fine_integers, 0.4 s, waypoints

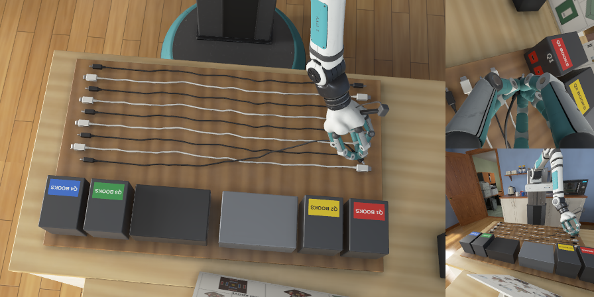R 640 339 134, 57 45 -69, 43 -88 -21, 6, tips 0 -9 143, 9 -3 143, 5 7 142, -4 14 145, -11 -8 145. Base. Camera 1075 31 1412, -31 -2 -95, -7 100 0
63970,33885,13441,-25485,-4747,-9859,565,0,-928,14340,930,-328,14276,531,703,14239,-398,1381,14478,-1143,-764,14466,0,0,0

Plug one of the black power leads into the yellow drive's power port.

62542,29724,14569,-27129,1154,-11392,0,0,-132,13827,-278,68,13463,-175,-284,13445,263,-326,13362,441,220,13353,-14,-18,0
